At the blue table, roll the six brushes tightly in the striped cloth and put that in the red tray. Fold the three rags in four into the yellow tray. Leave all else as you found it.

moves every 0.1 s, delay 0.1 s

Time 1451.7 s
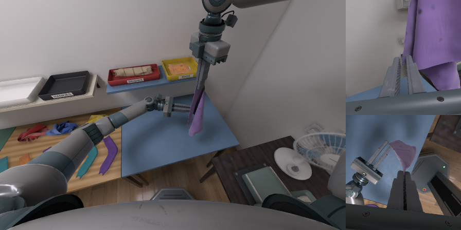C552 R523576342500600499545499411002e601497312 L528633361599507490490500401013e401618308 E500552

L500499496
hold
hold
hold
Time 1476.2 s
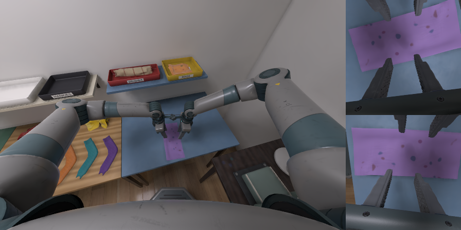C552 R508683347481598496492502600047e587567333 L483683347516599502507501400046e395593321 E500552

hold
R499500500501498500500 L499500496500498500500
hold
R501499499
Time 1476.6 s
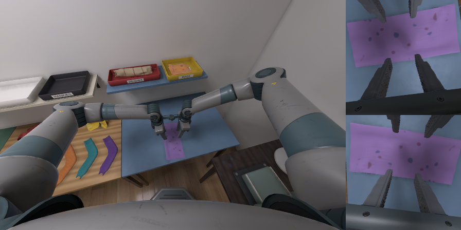C552 R507684348483598497484501599047e584567334 L483683345517598503515500401049e393594320 E500552

hold
hold
hold
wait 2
L501499500
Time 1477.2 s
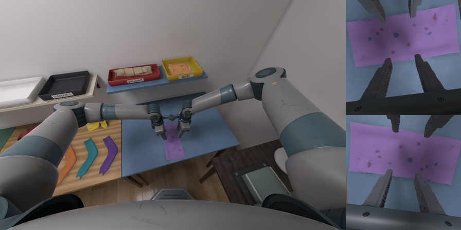C552 R507684348483598497484500599047e584567334 L483683345517599503515500401049e393594320 E500552

R501499500 L502500500
hold
hold
R501500499
